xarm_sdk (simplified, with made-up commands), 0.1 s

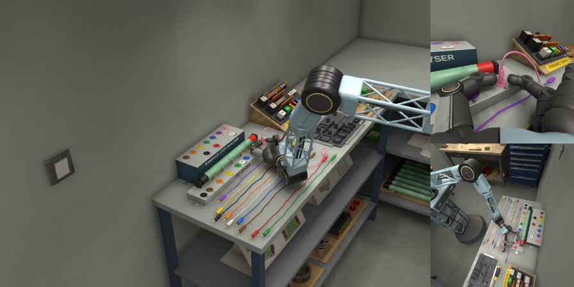R 891 -203 49, 77 -64 -3, -64 -77 1, 18, tips 0 -22 158, 30 124 158, 0 20 160, -30 126 155. Base. Camera 141 1331 1099, 46 -71 -52, -86 -51 -7
arm.set_servo_cartesian([891.3, -202.5, 49.1, 158.4, -88.2, -18.4])
arm.set_gripper_position(103)
arm.move_thumb(0.0, -22.0, 157.9)
arm.move_index(30.3, 123.9, 157.6)
arm.move_middle(0.0, 19.8, 159.7)
arm.move_ring(-30.3, 126.0, 155.5)
base.move(0.0, 0.0, 0.0)

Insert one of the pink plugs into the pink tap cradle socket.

arm.set_servo_cartesian([879.4, -192.6, 55.0, 172.8, -88.4, -32.8])
arm.set_gripper_position(96)
arm.move_thumb(0.0, -21.0, 157.9)
arm.move_index(30.3, 124.7, 156.9)
arm.move_middle(0.0, 18.8, 159.7)
arm.move_ring(-30.3, 129.6, 151.8)
base.move(-0.1, 0.0, 0.0)
